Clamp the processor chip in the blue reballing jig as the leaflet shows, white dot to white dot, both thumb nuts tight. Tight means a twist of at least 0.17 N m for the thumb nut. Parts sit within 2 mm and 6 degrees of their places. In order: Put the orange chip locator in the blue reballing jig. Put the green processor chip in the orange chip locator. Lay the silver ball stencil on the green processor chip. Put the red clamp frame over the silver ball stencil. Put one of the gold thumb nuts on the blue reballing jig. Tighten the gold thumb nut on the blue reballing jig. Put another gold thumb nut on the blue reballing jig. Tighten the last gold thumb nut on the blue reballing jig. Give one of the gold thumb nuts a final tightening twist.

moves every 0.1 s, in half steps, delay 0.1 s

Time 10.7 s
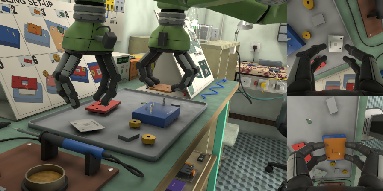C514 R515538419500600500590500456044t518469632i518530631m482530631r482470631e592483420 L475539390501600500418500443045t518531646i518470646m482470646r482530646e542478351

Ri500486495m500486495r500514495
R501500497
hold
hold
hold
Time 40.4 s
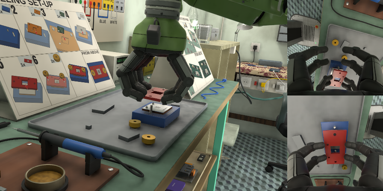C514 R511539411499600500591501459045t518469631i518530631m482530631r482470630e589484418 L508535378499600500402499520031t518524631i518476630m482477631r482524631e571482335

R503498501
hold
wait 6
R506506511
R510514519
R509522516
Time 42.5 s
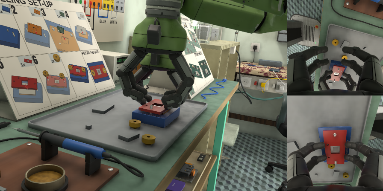C514 R513547414500600500591500459045t518469631i518530631m482530631r482470630e590486419 L508535378499600500402499520031t518524631i518476630m482477631r482524631e571482335

Rt500499500i500501500m500501500r500499500 L497504495500432500500
R502498499t500498500 L497506495500416500500
R502484499t500497500i500502501m500503501r500497501 L496506493500408500500
R504468503t500497501i500503501 L496504493500406500500
R511452512t500499501i500502501m500502501r500498501 L496504493500404500500e498504501
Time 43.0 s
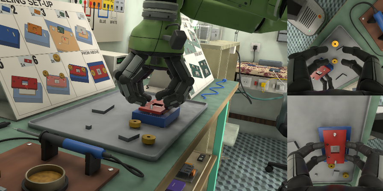C514 R513546414500600499591500459047t518468631i518531631m482531631r482469631e590486419 L507536377500600500409500459031t518524631i518476630m482477631r482524631e571485335

R522446529502500499500 L496504493500402500500
R537458553 L496504493501402502500
R552482572 L496506493500404500500
R561494583 L496504493500404500500
R562498585 L496504493500404500500
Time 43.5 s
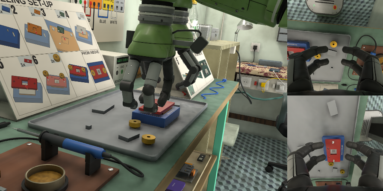C514 R520536424499600500591500459050t518467632i518533632m482533632r482467632e596484421 L505538375500600500473500404031t518524631i518476630m482477631r482524631e570487335

R562498585 L496504493500406500500
R561496583 L496506493500410500500
R560496581 L495504496501426502500
R557496576 L498502496501446502500
R545496562 L501500497500472500500
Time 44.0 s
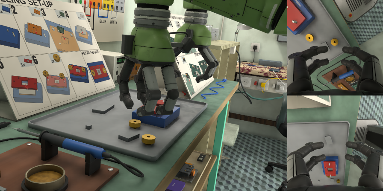C514 R535535446499600499591500459050t518467632i518533632m482533632r482467632e608484424 L504539373500600500551500414031t518524631i518476630m482477631r482524631e569490335

R533498544 L501500497500490500500
R519500522
R508500507
hold
hold
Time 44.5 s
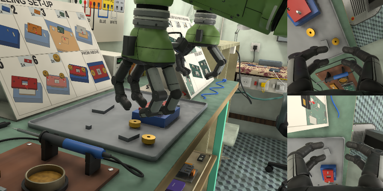C514 R542535456500600500591500459050t518467632i518533632m482533632r482467632e611484424 L503539373500600500562500421031t518524631i518476630m482477631r482524631e569490335

hold
hold
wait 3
Rt500499502i500502503m500502503r500498503 L504524498501498502500
Rt500496507i500507510m500507510r500493510 L505548497504496503500
Rt500488514i500511514m500511514r500488514 L505560497504496503500
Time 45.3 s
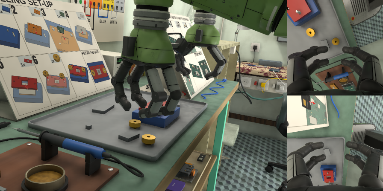C514 R542535456500600500591500459051t518466632i518534633m482534633r482467632e611484424 L503541373499600500562501422031t518524631i518476630m482477631r482524631e570491335

Rt500485512i500515511m500515511r500484511 L504556498
Rt500484506i500514505m500514505r500486505 L502542499
L502526499
L502512499
hold
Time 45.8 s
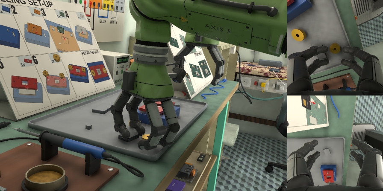C514 R542535456500600500591500459092t518446647i518554647m482554647r482446647e611484424 L504554373499600502564502423031t518524631i518476630m482477631r482524631e572493334

hold
Lt500497500i500503500m500503500r500497500
Lt500495500i500505500m500505500r500495500
Lm500505500r500495500
L500498500t500497500i500505500m500505500r500495500
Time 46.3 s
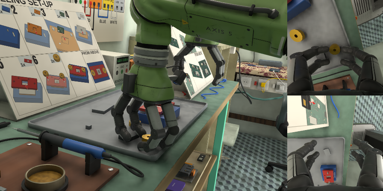C514 R542535456500600500591500459094t518445646i518555647m482555647r482445647e611484424 L504554373498600502564502423024t518520630i518479630m482480631r482521631e572493334

Lt500498500i500505500m500505500r500495500
Lt500502500i500499500m500505500r500495500
Li500499500m500505500r500495500
Lm500505500r500495500
Lt500501500m500505500r500495500
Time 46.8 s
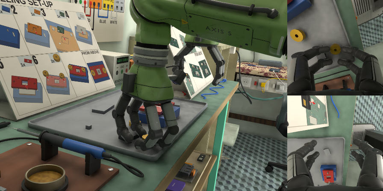C514 R542535456500600500591500459094t518445646i518555647m482555647r482445647e611484424 L504554373498600502564502423024t518520631i518480631m482487631r482513631e572493334

Lm500505500r500495500
Lm500505500r500495500
Lm500505500r500495500
Lt500494498i500506497m500504497r500496497
Lt500488495i500515493m500512491r500488491
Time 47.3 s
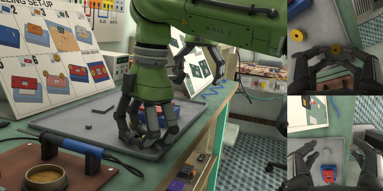C514 R542535456500600500591500459094t518445646i518555647m482555647r482445647e611484424 L504554373498600502564502423024t518521631i518481631m482494631r482507631e572493334

Lt500497500i500500501m500502499r500497499
Lt500494498i500507497m500508496r500492496
Lt500489495i500515492m500515491r500485491
Lt500491495i500514492m500513491r500487491
L502496499t500493497i500512495m500511494r500488494
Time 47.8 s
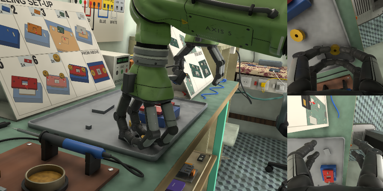C514 R542535456500600500591500459094t518445646i518555647m482555647r482445647e611484424 L504554373498600502564502423018t518516630i518482630m482495630r482506630e572493334

L502484499
L502468499
L502446499
L505430504
L510432531500494500500t500492495i500513493m500513492r500488492
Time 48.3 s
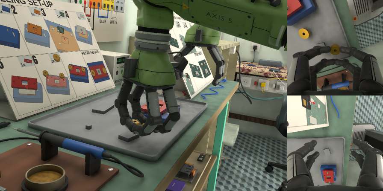C514 R542535456500600500591500459094t518445646i518555647m482555647r482445647e611484424 L504546373498600502564503423018t518516631i518483631m482494631r482506631e572492334

L516446564499486498500t500490495i500515492m500515491r500486491
L520468592499482498500t500489494i500517491m500517489r500484489
L523488606499480498500t500487493i500519489m500519487r500482487
L527498613501478497500t500486492i500521487m500521485r500480485
R502498499501498502500 L527498613501478497500t500485491i500523486m500522484r500478484
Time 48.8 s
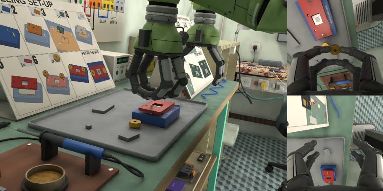C514 R542535456500600500591500459094t518445646i518555647m482555647r482445647e611484424 L508537393498600500574501432018t518516631i518482631m482495630r482505631e566490340

R502498499 L527498610501478497500
R502500499500500500500 L525500602502478499500m500521484
L520512575502484499500
L513524545502490499500
R501498497 L506520520
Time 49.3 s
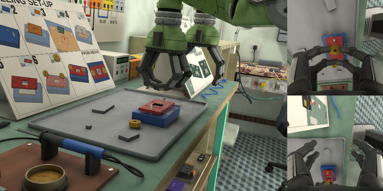C514 R542535456500600500592500460094t518445646i518555647m482555647r482445647e611484423 L514539418500600499584500446017t518516631i518482631m482496630r482505631e559487356

hold
hold
hold
hold
hold
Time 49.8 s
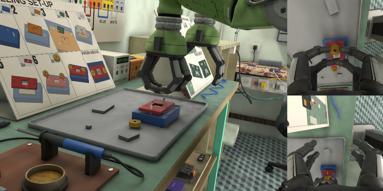C514 R542535456500600500591500460094t518445646i518555647m482555647r482445647e612484423 L515541420500600500585500447017t518516631i518482631m482496630r482505631e559487357

L501500497
L500500496
hold
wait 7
L503508501
L505518502
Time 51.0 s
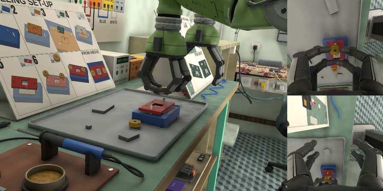C514 R542535456500600500592500460094t518445646i518555647m482555647r482445647e611484424 L514541419500600500585500447017t518516631i518482631m482496630r482505631e559488357

L505520502
L503514501
L502508499
hold
hold
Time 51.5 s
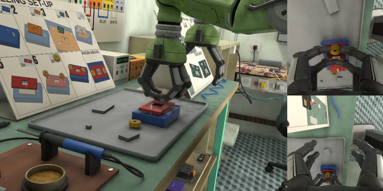C514 R542535456500600500592500460094t518445646i518555647m482555647r482445647e611484423 L515545420500600500585500447017t518516631i518482631m482496630r482505631e559488357

hold
L498500501500530500500
L495500503500562500500
L492500507500592500500
L492500511501610502500
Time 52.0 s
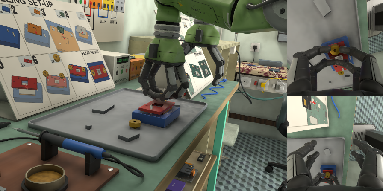C514 R542535456500600500592500460094t518445646i518555647m482555647r482445647e611484424 L514545420500600500566500425017t518516631i518482631m482496630r482505631e559488357

L496500514501620502500
L499500514500622500500
L503500514500622500500
L505500513500622500500
L508500511501622502500
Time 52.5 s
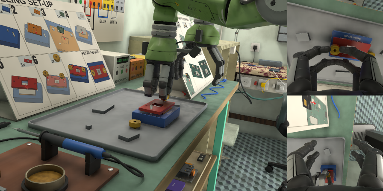C514 R542535456500600500591500460094t518445646i518555647m482555647r482445647e611484424 L513545425500600500464500407017t518516631i518482631m482496630r482505631e557485360

L512500509501622502500
L514500506500622500500
L515500503500622500500
L518502499500622500500
L518500495500622500500
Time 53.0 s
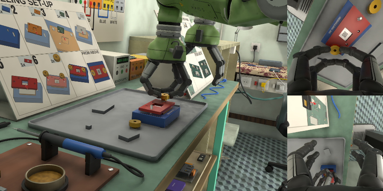C514 R542535456500600500591500460094t518445646i518555647m482555647r482445647e611484424 L516545427500600500400500491017t518516631i518482631m482496630r482505631e557483362

L516500491500622500500
L515502490500622500500
L513502486500622500500
L509500484500622500500
R501498497 L506500481499622498500
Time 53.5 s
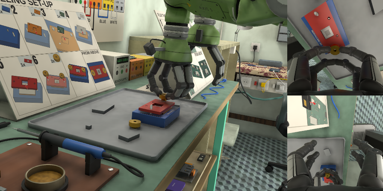C514 R542535456500600500592500460094t518445646i518555647m482555647r482445647e611484424 L520545425500600500447500585017t518516631i518482631m482496630r482505631e560483360

L503500480499622498500
L499502480500622500500
L495502482502622499500
L492502481500622500500
L490502485500622500500
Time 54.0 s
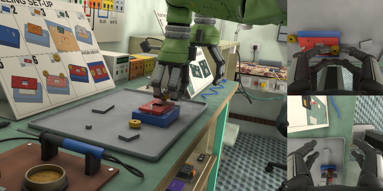C514 R542535456500600500592500460094t518445646i518555647m482555647r482445647e611484423 L520545421500600500553500585017t518516631i518482631m482496630r482505631e561482356

L487502489500622500500
L486502491500618500500
L486502494500600500500
L489500497500574500500
L495500498498542501500
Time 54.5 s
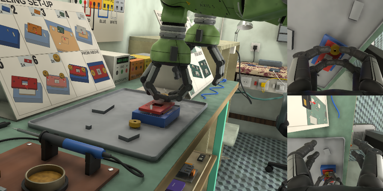C514 R542535456500600500592500460094t518445646i518555647m482555647r482445647e611484424 L517545419500600500600500502017t518516631i518482631m482496630r482505631e561479355

hold
hold
hold
L502502499500496500500t500492496i500513494m500512493r500488493
L502502499500488500500t500500499i500501500m500501500r500499500
L504502500500466500500t500501500i500499500m500499500r500501500
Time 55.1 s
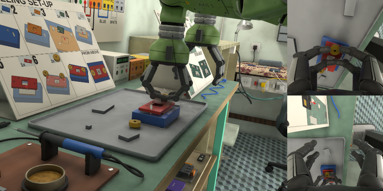C514 R542535456500600500592500460094t518445646i518555647m482555647r482445647e611484423 L517545419500600500599500490018t518516631i518482631m482496630r482505631e560479356

L509500500500440500500t500502500i500498500m500499499r500501499
L512500501500414500500t500502500i500498500m500499499r500501499
L514498504501394502500t500503500i500498500m500498500r500502500
L514498506500384500500t500507500i500492500m500488500r500512500
L512498509500384500500t500508501m500484500r500515500
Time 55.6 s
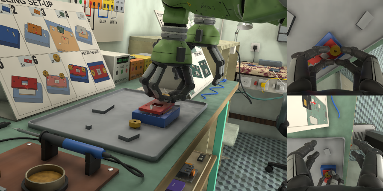C514 R542535456500600500591500460094t518445646i518555647m482555647r482445647e612484423 L519545420500600499588500548023t518519631i518480631m482493631r482508631e561481356

L508498511500384500500t500503500i500496500
L507498512500384500500t500499500i500500499
L503498514501384502500i500503500
L500498513501384502500t500498500i500503500
L498498513500384500500
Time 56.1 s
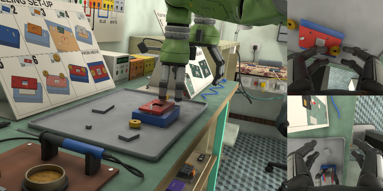C514 R542535456500600500592500460094t518445646i518555647m482555647r482445647e612484423 L521545423500600499501501600033t518524631i518475631m482477631r482523631e561482358

L495500512500382500500
L492498511500382500500
L490498510501384502500
L488498507501384502500
L485498501500384500500
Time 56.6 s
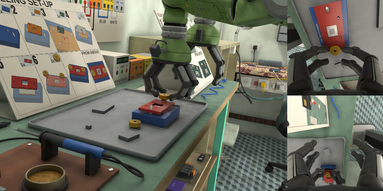C514 R542535456500600500592500460094t518445646i518555647m482555647r482445647e612484423 L519545427500600499413500550030t518523631i518477631m482477631r482523631e559483361

L483498498502384499500
L484498495500384500500
L487498493500384500500
L488498491500384500500
L488500486500384500500
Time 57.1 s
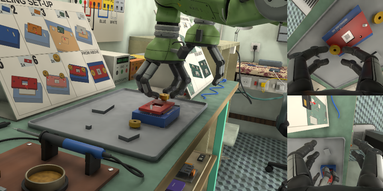C514 R542535456500600500592500460094t518445646i518555647m482555647r482445647e612484423 L515545427501600500414500449030t518523631i518477631m482477631r482523631e557484362

L491498484500384500500
L495500482500382500500
L499498480500384500500
L502500478500384500500
L506500481500384500500
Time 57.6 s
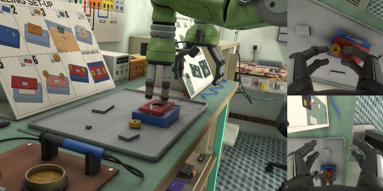C514 R542535456500600500592500460094t518445646i518555647m482555647r482445647e612484423 L512545423501600500503500400030t518523631i518477631m482477631r482523631e557486360

L509500484500384500500
L511498487500388500500
L512498489500406500500
L511500492500428500500
L506500494500460500500
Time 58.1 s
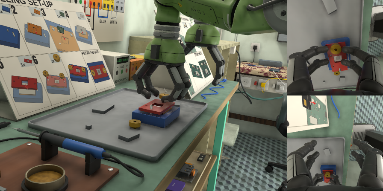C514 R542535456500600500592500460094t518445646i518555647m482555647r482445647e612484423 L514545419500600501585500448030t518523631i518477631m482477631r482523631e559488356

L504498498500486500500
hold
hold
Lt500498500i500503500m500503500r500497500
Lt500496500i500505500m500505500r500494500
Lt500496500i500505500m500505500
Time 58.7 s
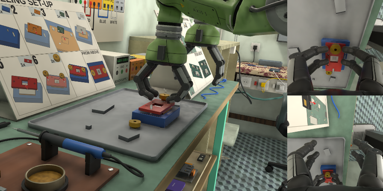C514 R542535456500600500592500460094t518445646i518555647m482555647r482445647e612484423 L515545419500600500593500464029t518522631i518477631m482477631r482523631e560489356

Lt500497500i500505500m500505500r500494500
Lt500497500i500505500m500505500r500494500
Lt500502500i500502500m500505500r500494500
Lt500502499i500500499m500505499r500494499
Lm500505499r500494499
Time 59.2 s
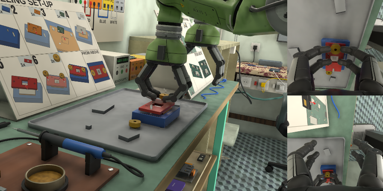C514 R542535456500600500592500460094t518445646i518555647m482555647r482445647e612484423 L515545419500600500593500464020t518519631i518483631m482485631r482513631e560489356

Lm500505500r500495500
Lm500505500r500495500
Lm500505500r500496500
Lm500505500r500497500
Lt500494499i500505498m500504498r500496497
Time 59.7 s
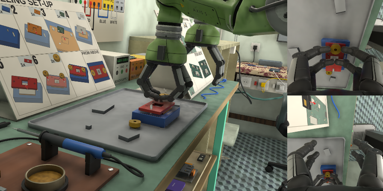C514 R542535456500600500592500460094t518445646i518555647m482555647r482445647e612484423 L515545419500600500593500464022t518520630i518482631m482492631r482506631e560489356

Lt500489496i500514493m500511492r500488491
Lt500485493i500521488m500518486r500481485
Lt500486492i500521487m500519486r500480485
L499498498500504500500t500484491i500523486m500520485r500479484
L496498500500528500500r500479485
